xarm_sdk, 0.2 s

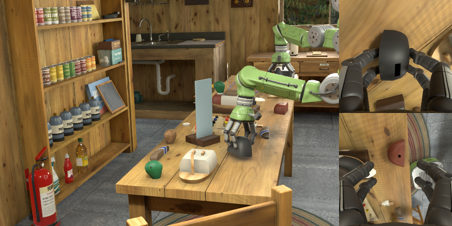R 320 -607 969, 0 0 -100, -97 26 0, 79, tips 19 -48 147, 18 48 147, -18 47 147, -18 -48 147. L 527 109 849, 14 12 -98, 75 63 18, 41, tips 19 28 146, 18 -29 146, -18 -29 146, -18 29 146. Base. Camera 508 1769 1375, 16 -96 -23, -99 -16 -4
right.set_servo_cartesian([320.2, -607.4, 969.3, -180.0, 0.0, -105.1])
right.set_gripper_position(534)
right.move_thumb(18.7, -47.5, 147.0)
right.move_index(18.4, 47.8, 146.7)
right.move_middle(-18.4, 47.4, 146.7)
right.move_ring(-18.4, -48.0, 146.8)
left.set_servo_cartesian([527.1, 109.5, 849.2, 169.4, -0.3, 130.1])
left.set_gripper_position(279)
left.move_thumb(18.7, 28.5, 145.8)
left.move_index(18.4, -28.9, 146.0)
left.move_middle(-18.4, -28.8, 145.9)
left.move_ring(-18.4, 28.7, 145.8)
base.move(0.0, 0.0, 0.0)

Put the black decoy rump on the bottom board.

right.set_servo_cartesian([320.4, -607.3, 969.3, -179.9, 0.1, -105.1])
right.set_gripper_position(538)
right.move_thumb(18.7, -47.7, 147.0)
right.move_index(18.4, 48.1, 146.7)
right.move_middle(-18.4, 47.7, 146.7)
right.move_ring(-18.4, -48.4, 146.8)
left.set_servo_cartesian([532.4, 113.4, 850.2, 159.2, -0.3, 130.2])
left.set_gripper_position(178)
left.move_thumb(18.7, 4.9, 137.1)
left.move_index(18.4, 5.0, 132.2)
left.move_middle(-18.4, 5.1, 132.1)
left.move_ring(-18.4, -5.0, 132.0)
base.move(0.0, -0.1, 0.0)
